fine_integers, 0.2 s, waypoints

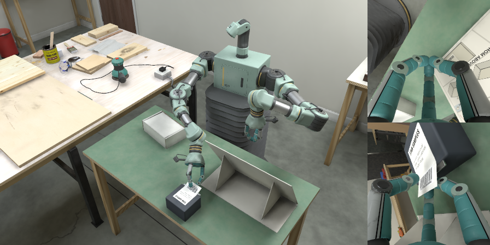R 740 143 84, 73 40 -56, -64 9 -77, 13, tips 0 -27 147, 9 5 147, -6 4 147. L 390 270 170, 0 0 -100, 50 87 0, 0, tips 0 8 147, 7 -3 147, -7 -3 147. Base. Camera 1552 721 1236, -63 -47 -62, -57 82 -4
74024,14318,8389,-16288,14588,-3820,1322,0,-2669,14676,866,505,14717,-608,369,14745,39015,26964,16981,8118,30342,-4,0,0,831,14651,661,-287,14685,-651,-293,14683,0,0,0

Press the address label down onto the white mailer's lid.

74057,14293,8920,-16292,14588,-3814,822,0,-2613,14678,482,283,14702,-330,232,14636,39012,26953,16986,8119,30342,-13,0,0,506,14492,239,16,14405,-235,8,14428,-6,0,3
